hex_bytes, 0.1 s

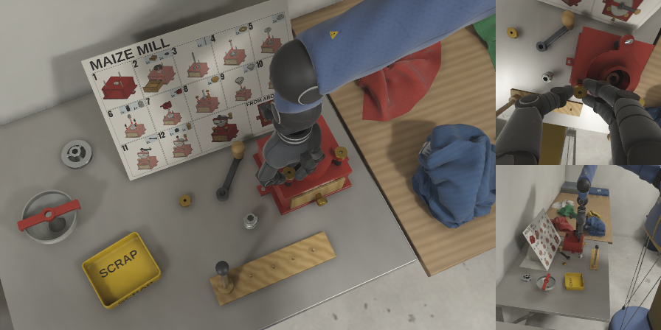R 68 1071 446, 0 100 0, 84 0 54, 13, tips 0 -19 176, 15 17 178, -15 18 178. Base. Camera 1213, -1 92 40, 100 1 0

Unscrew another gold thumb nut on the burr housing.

7FA7FC7FE8078055A5FFF800800800800800800800800800800800800
